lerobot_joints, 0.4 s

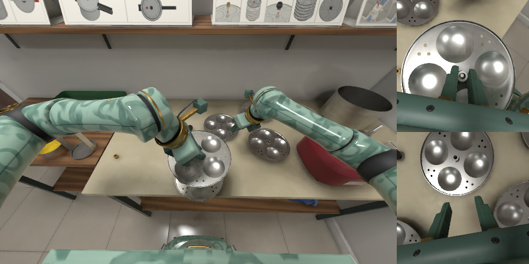R joints 65 40 -61 107 85 -99 -116, 546 -166 115, 35 16 -92, 41 -91 0, 40. L joints 86 30 -77 134 98 -96 -115, 367 1 206, 19 -43 -88, -91 -41 0, 16. Torso joints 291. Base. Camera 162 1 542, 64 1 -77, 1 -100 0
{"right_j1.pos": 65.4, "right_j2.pos": 40.2, "right_j3.pos": -61.1, "right_j4.pos": 106.7, "right_j5.pos": 85.0, "right_j6.pos": -99.5, "right_j7.pos": -116.4, "right_grip.pos": 36, "left_j1.pos": 85.7, "left_j2.pos": 29.7, "left_j3.pos": -76.9, "left_j4.pos": 133.6, "left_j5.pos": 98.0, "left_j6.pos": -95.5, "left_j7.pos": -115.4, "left_grip.pos": 15, "t1.pos": 290.7, "forward.pos": 0.0, "left.pos": 0.0, "turn_left.pos": 0.0}

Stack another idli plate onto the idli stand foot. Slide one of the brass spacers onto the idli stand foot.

{"right_j1.pos": 65.4, "right_j2.pos": 40.3, "right_j3.pos": -61.1, "right_j4.pos": 106.8, "right_j5.pos": 85.0, "right_j6.pos": -99.4, "right_j7.pos": -116.4, "right_grip.pos": 36, "left_j1.pos": 83.5, "left_j2.pos": 29.8, "left_j3.pos": -77.8, "left_j4.pos": 133.4, "left_j5.pos": 95.0, "left_j6.pos": -94.8, "left_j7.pos": -116.3, "left_grip.pos": 0, "t1.pos": 290.7, "forward.pos": 0.0, "left.pos": 0.1, "turn_left.pos": 0.0}
